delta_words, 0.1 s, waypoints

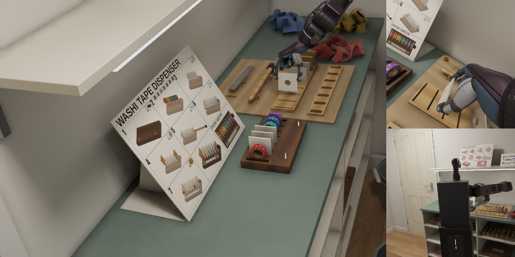R 198 692 1339, -13 96 -23, -91 -3 41, 38, tips 13 4 104, 13 71 106, 6 38 53, -8 34 48, -18 35 43. Base. Camera 785, -7 53 85, 99 14 0

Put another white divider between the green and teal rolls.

R left 31 up 22 near 67 cw 1 tipright 2 close 16t500515500i501484499m500500500r500500500l500499501 B500500500
